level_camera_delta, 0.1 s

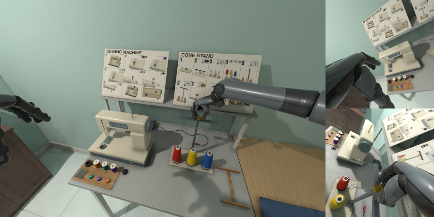R 193 411 530, 2 100 0, -78 2 63, 19, tips 16 29 123, 25 64 125, 6 64 124, -13 41 59. L -315 210 204, 4 100 6, 13 5 -99, 96, tips 17 13 122, 29 -106 123, 6 -107 125, -18 -107 121. Base. Head -3 34. Camera 728, 0 56 83, 100 0 0

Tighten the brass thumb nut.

R500500500501539501485t502518494i499490497m500491496r500501499 L500500501 B500500500
